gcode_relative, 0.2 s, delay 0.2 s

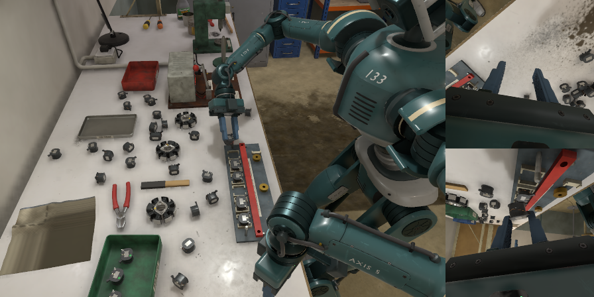R 416 -142 896, -6 76 -64, -92 -29 -26, 29. L 379 381 963, 0 0 -100, 71 70 0, 49. Base. Camera 504 659 1568, -6 -74 -67, -100 8 -1

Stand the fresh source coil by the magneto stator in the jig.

T1 G91 G1 X-3.9 Y0.3 Z-16.5 A0.3 B4.4 C-4.1 S0.0
